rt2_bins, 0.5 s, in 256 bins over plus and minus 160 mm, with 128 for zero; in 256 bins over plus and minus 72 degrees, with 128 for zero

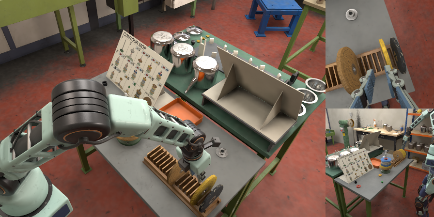R 456 -332 208, 25 -8 -96, -22 -98 2, 25. Base. Camera -34 -514 1046, 57 40 -71, 61 -79 4

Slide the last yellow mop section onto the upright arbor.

0 129 109 117 130 128 133 208 128 128 128
